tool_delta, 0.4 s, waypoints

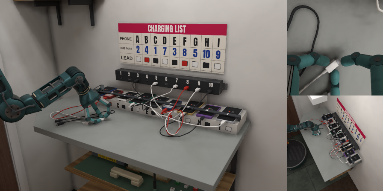R -198 485 1089, 49 87 -8, 28 -24 -93, 26, tips 0 -22 136, 19 11 136, -18 10 136. Base. Camera 491, -1 33 95, 100 3 0

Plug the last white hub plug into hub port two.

R497499501499501502490t500505500i496498500m504498500 B500500500
